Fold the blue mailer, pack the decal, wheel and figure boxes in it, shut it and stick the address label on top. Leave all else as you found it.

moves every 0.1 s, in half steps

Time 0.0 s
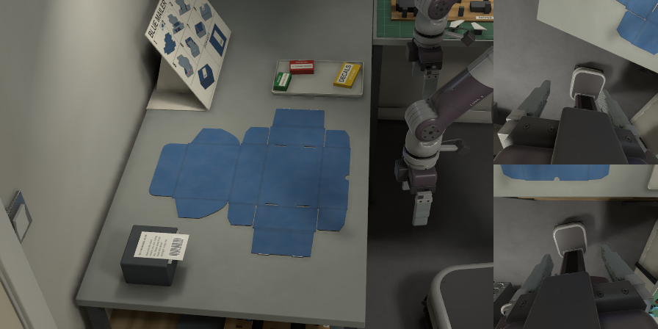C544 R584773591500600500496500600094e642683609 L567789508501600501495500600094e623690514

R502498500 L502498500
R502494500 L502494500
R502484500e500484500 L502482500e500484500
R502468500e500468500 L502468500e500468500
R502454500e500458500 L502454502e500458500
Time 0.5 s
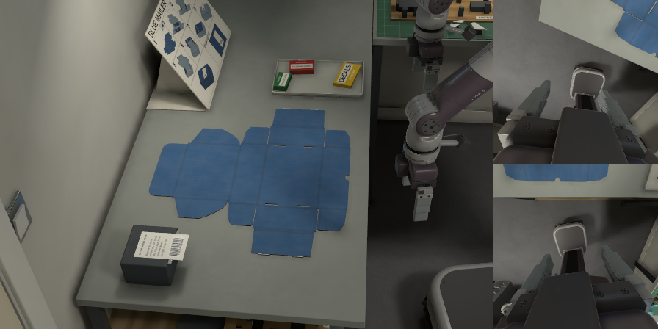C544 R584768591500600500496500600094e642679610 L567784508501600501495499600094e623687514

R502446500e504456502 L502446502e504456500
R502446500e504454500 L502446500e504454500
R504454502e500456500 L502454500e500454500
R502456502e500456500 L502456500e500456500
R502456500e500458500 L502456500e500456500
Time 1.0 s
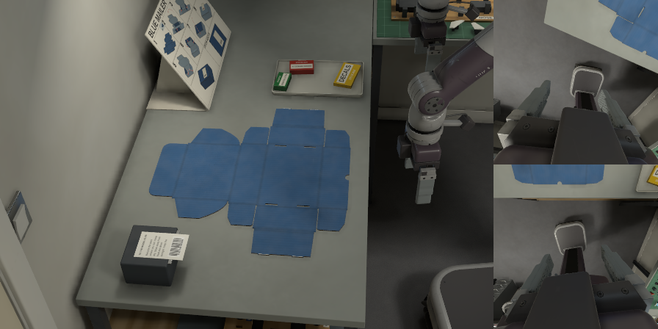C544 R584755591500600500496500600094e642668610 L567771508501600501495499600094e623675514

R502456500e500458500 L502456500e500456500
R502456500e500456500 L502454500e500456500
R502456500e500456500 L502454502e500456500
R502458500e498458500 L502458502e498458500
R502468500e496460498 L502468500e494460500
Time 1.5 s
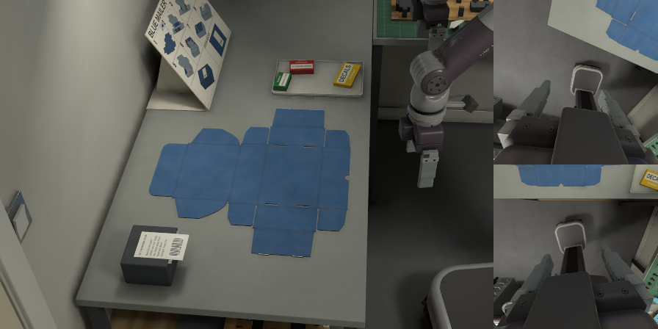C544 R584744591500600500496500600094e642656610 L567760508501600501495499600094e623663514

R502482500e496472498 L502482500e494474500
hold
hold
hold
hold
hold
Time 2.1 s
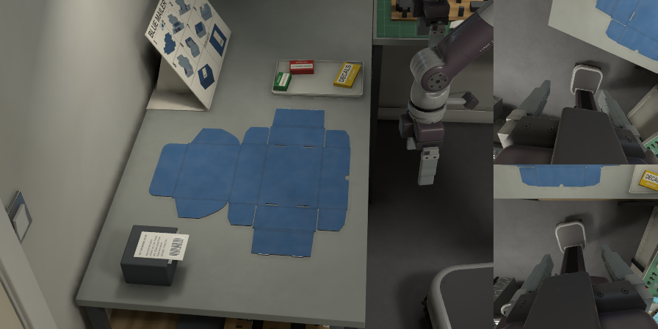C544 R584743591500600500496500600094e642653609 L567759508501600501495499600094e623660514

B506501495
L502498500 B518504485
B533507473
B546509463
B553510457
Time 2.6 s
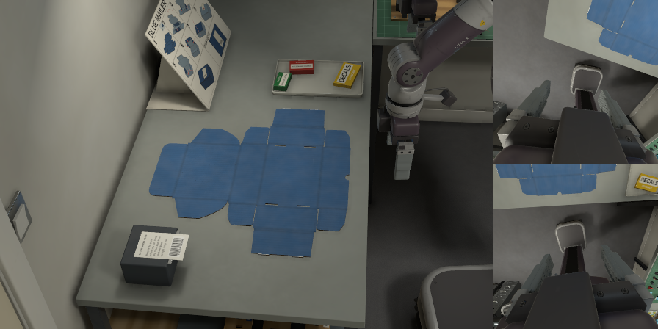C544 R576743594499600500503500600094e632653608 L552759512500600500502500600094e607660515

B553510457
B546509462
B534507472
B518504484
hold
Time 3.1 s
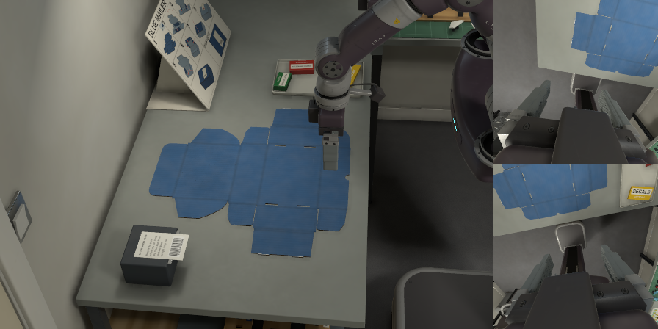C544 R556743600500600500515500599094e618653608 L524759522502600500514499599094e581660518

hold
hold
hold
hold
hold
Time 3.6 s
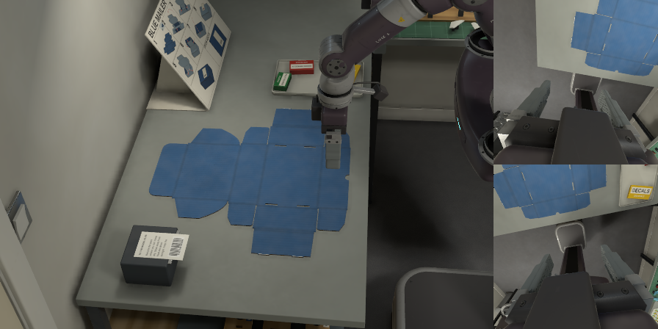C544 R558743600500600500515500599094e617653608 L525759522501600500514499599094e581660518

hold
hold
R506498500
hold
R494506504500500500491 L496504502500500500491
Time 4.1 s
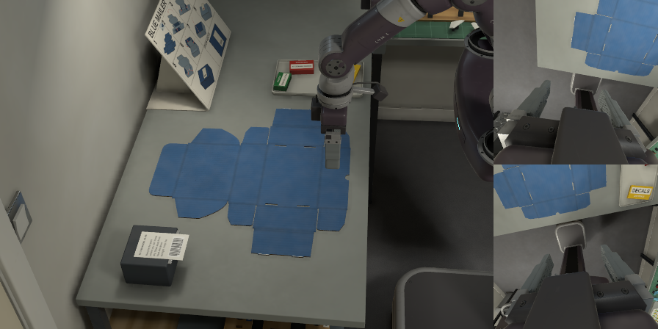C544 R558743600500600500515500599094e617653608 L525759522501600500514499599094e581660518

R469528516500500502500 L475522506500500502500
R442554530500500504489 L455542511500500504489
R429566537 L445552512500500504500
R427568539502500504491 L443552512502500504491
R429568539502500506500 L445552512502500506500
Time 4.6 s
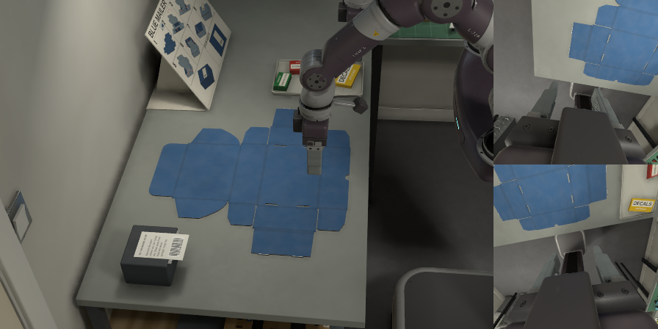C544 R543756607498600500514500599067e600658608 L514769524499600501514500599067e569667519

R431568539502500506490 L447550512502500506490
R431566539502500506500 L449550512500500506500
R429566539502500506491 L447550512500500506491
R429568537502500506500 L445552512502500506500
R429568537502498506490 L445550512502500506490
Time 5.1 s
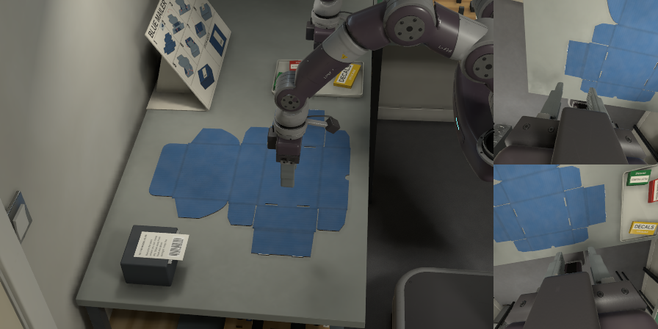C544 R524774617495600501514500599048e579670612 L500783527495600501514500599048e556680521

R429568537502498506500 L445550512
R431566537502500506491 L447550512500500506491
R431566539502500506500 L447552512502500506500
R429566537500500506491 L447552512502500506492
R429568537500500506500 L447554512500500506500
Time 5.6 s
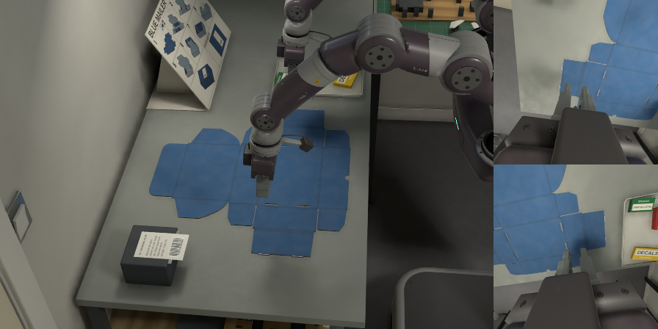C544 R505792626492600501514500599020e562689618 L486797531492600501514500599021e545696523

R429570535502500506500 L449554510500500506500
R433572531502500506500 L453558508502500506500
R440576528502500506480 L457560507502500506479
R448580520501500508500 L465560505502500506500
R461576513 L474554504500500506500
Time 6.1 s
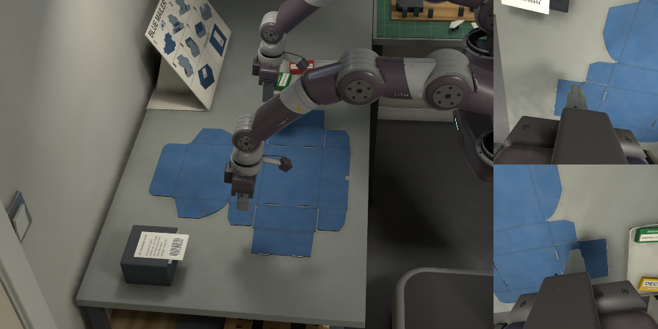C544 R488811634488599501514500599000e551715623 L474813533488599502514500599000e537715525

R477550506 L484536503
R490522503 L492516501500500504500
hold
hold
hold
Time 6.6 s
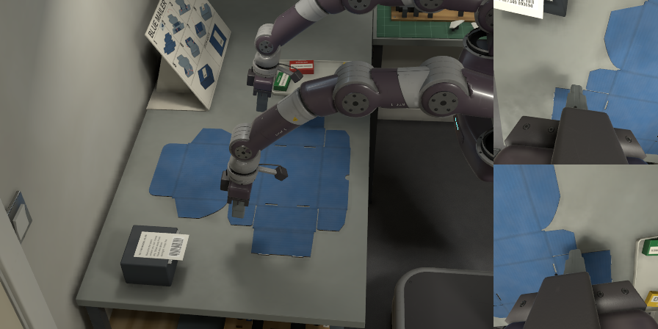C544 R485818635487599502514500599000e550724623 L471818533486599501514500599000e536721525

hold
hold
hold
R504496498 L504496498
R506496498 L506496498
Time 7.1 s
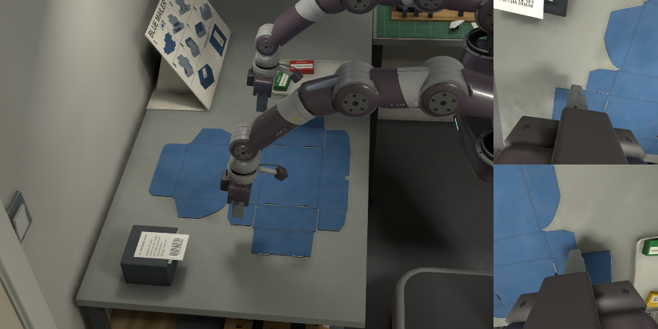C544 R485818635487599502514500599000e550723623 L471818533486599501514500599000e536721525

hold
hold
R502502502 L502502500
R501524510 L503528508
R501548518 L505558516
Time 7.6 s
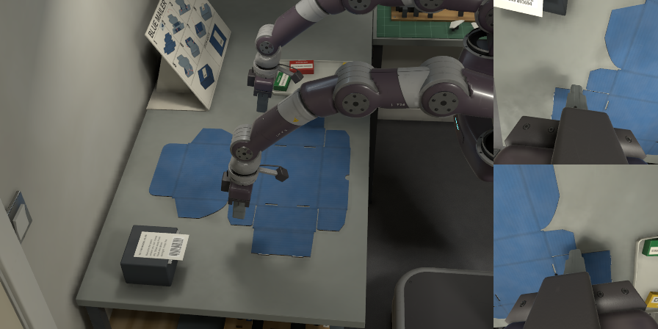C544 R485820635487599502514500599000e550725624 L471820534486599502513500599000e536723525

R500562524 L504574520
R500562524500500502500 L505572518
R503548514 L505554510
R502528502 L504530504
R504516498 L502516500
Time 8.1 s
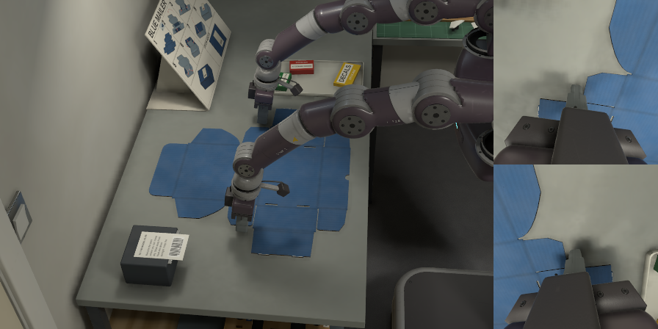C544 R484834640487599501514500599000e550741626 L472836538487599501513501599000e536738528

R504510498 L502512498
hold
R504510498
hold
hold
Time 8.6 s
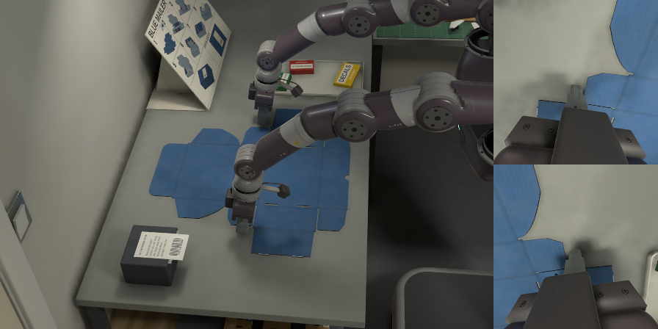C544 R484834640486599502514500599000e550742626 L472837538486599502514500599000e536740528

R512506499 L510504499
R522502496 L522502496
R543502489500500494500 L543502489500500494500
R563502483499500490500 L561504483499500488500
R576504478497500484500 L572504477497500486500
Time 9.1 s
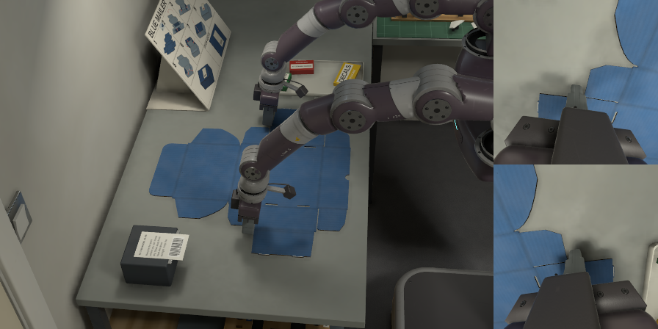C544 R490834638488599502514500599000e550734626 L477837536489599502513500599000e536732527

R576504476497500484500 L576504476497500484500
R566504479497500484500 L568504479497500484500
R556502482497500486500 L553504484499502486500
R537502489 L535504489
R519502493498500494500 L517504493498500496500
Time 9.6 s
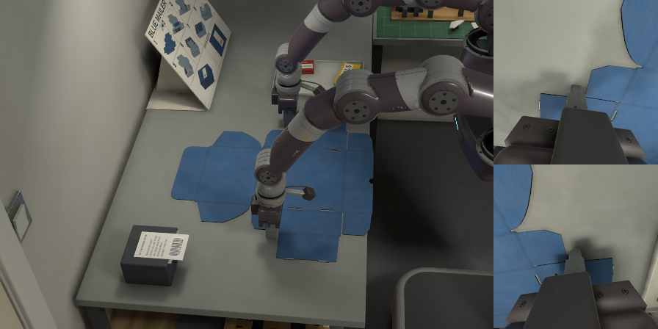C544 R504835634498600500513500599000e551726624 L491837532499600501514500599000e537726525

L510504497
hold
R504498498 L504502498500500498500
R502486502 L490494501
R498472498500500500531 L478486504
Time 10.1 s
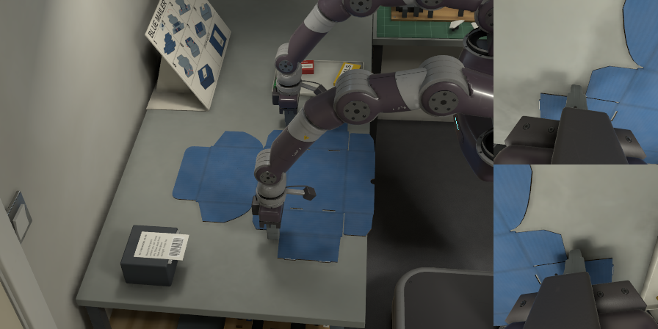C544 R504834634500600500513500599000e551726624 L491837532501600500514500599000e537727525

R501470460500494500500 L478486504
R508482416500488500540 L492492501
R514490395500486500528
R514494391500486500539
R516502393500484500500
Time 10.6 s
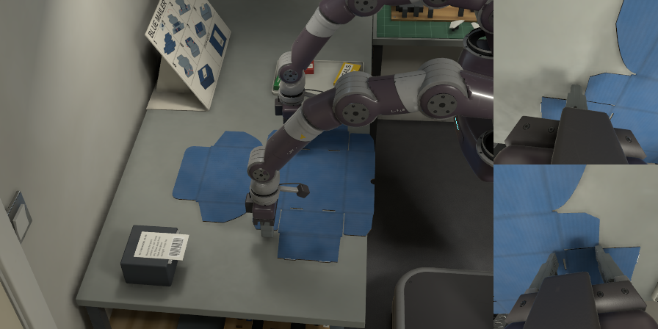C544 R506830615500600500504500600089e551720612 L488836532500600500514500599000e537728526

R516512401500484500500 L500500500
R513518437498490500500 L496504502
R506520476 L494508502
R502520498 L496510502
R502514502 L500512502
